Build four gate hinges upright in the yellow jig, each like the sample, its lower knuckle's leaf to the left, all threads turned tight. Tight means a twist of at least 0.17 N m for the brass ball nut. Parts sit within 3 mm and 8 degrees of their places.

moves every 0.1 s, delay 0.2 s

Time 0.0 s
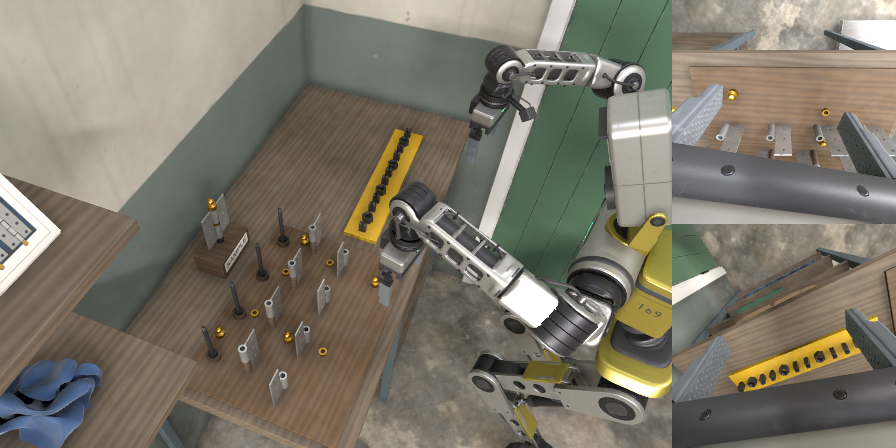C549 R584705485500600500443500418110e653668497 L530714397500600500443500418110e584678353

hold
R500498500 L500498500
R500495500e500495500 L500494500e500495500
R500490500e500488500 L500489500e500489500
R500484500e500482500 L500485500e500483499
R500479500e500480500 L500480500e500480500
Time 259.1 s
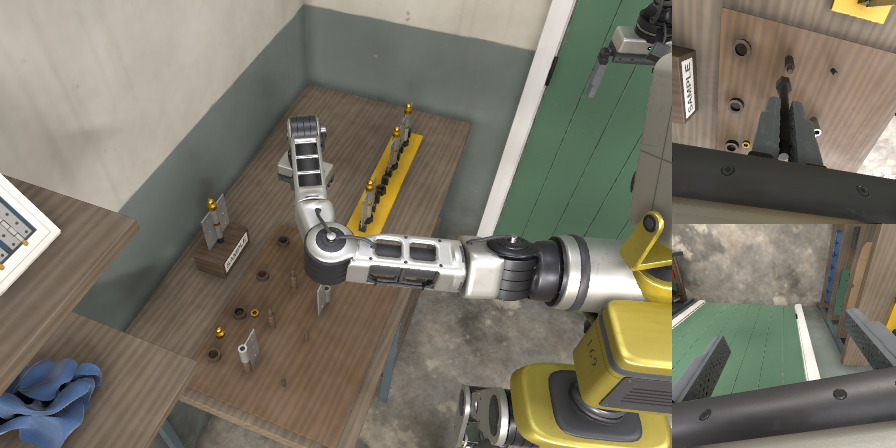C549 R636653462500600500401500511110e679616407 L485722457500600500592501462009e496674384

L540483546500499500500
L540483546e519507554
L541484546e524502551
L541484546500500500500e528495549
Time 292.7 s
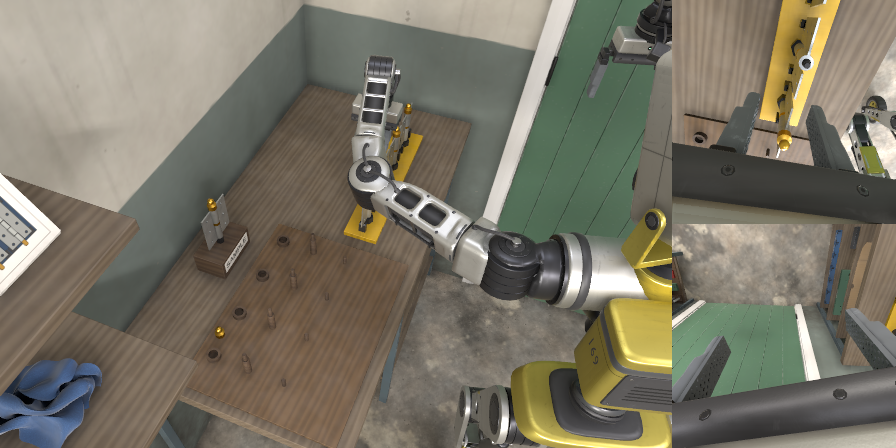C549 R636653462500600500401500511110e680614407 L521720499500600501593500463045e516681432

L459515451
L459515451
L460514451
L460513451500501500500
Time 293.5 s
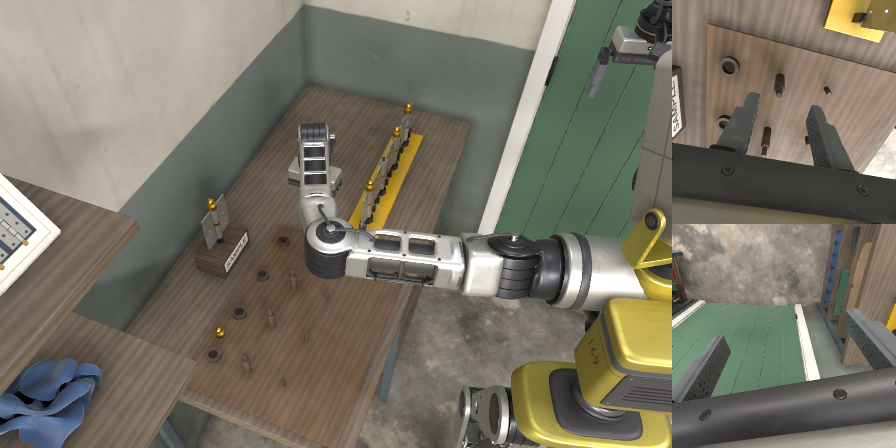C549 R636653462500600500401500511110e680614407 L485732457500600501593500463045e496676388

L460514451e503491470
L460514452e503494476
L459513451e504494479
L459513451e503499483
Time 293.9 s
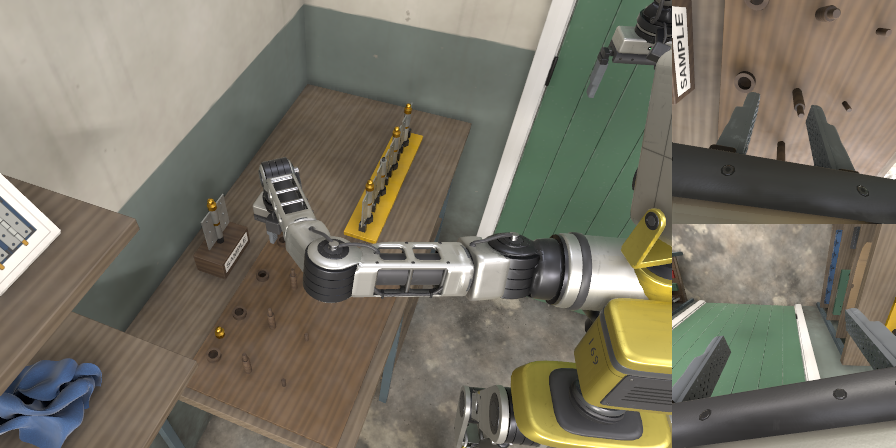C549 R636653462500600500401500511110e680614407 L468738436500600500593500463045e497670372

L459513451
L460514451
L461514452
L465517457
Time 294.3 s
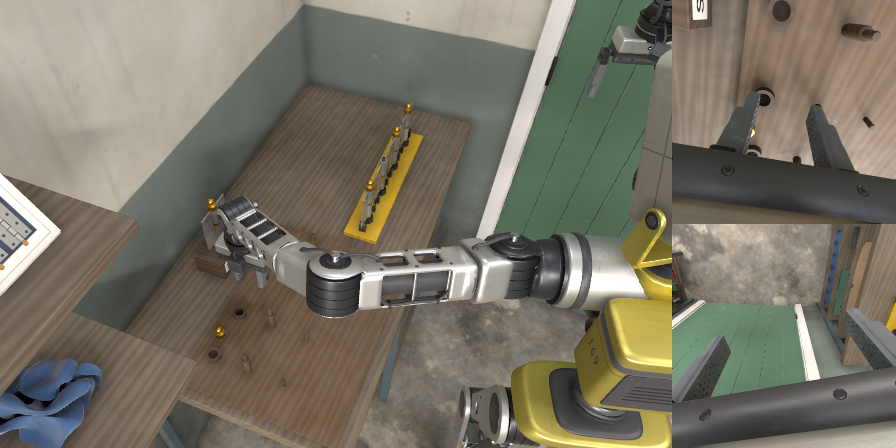C549 R636653462500600500401500511110e680614407 L450744415500600501593500463045e498669365

L471521465
L482522479
L492519492
L498511499
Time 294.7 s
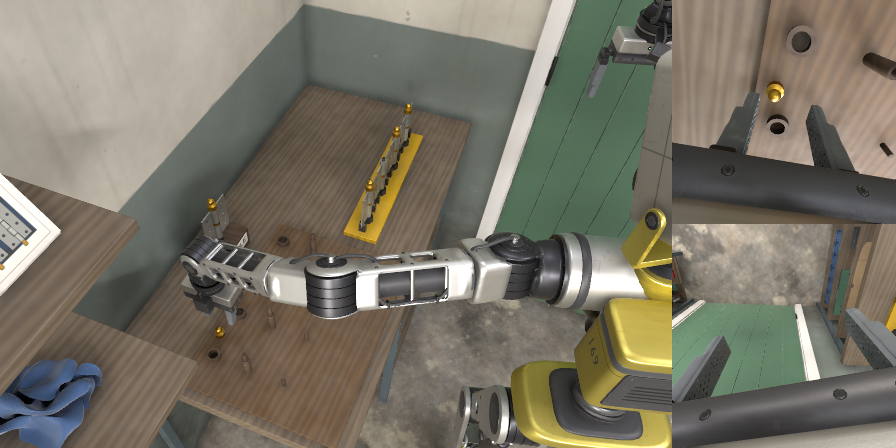C549 R636653462500600500401500511110e680614407 L436752397500600501593500463045e497673366

L500503500
hold
hold
L498513501
L497525502500501500500
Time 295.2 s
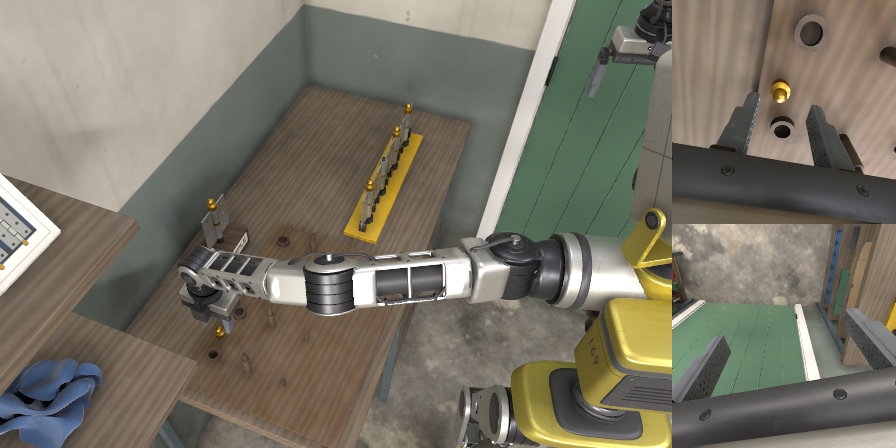C549 R636653462500600500401500511110e680614407 L435756397500600500593500463045e497676369

L498526503
L499519501
L499510500
hold
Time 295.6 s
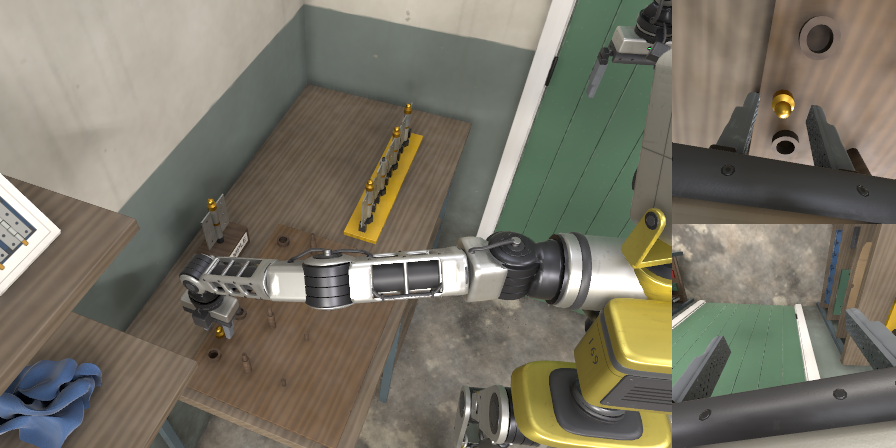C549 R636653462500600500401500511110e680614407 L434764397500600500592500462045e496680374

hold
L500500500500500500460
L501500500500500500460
L500500500500500500466
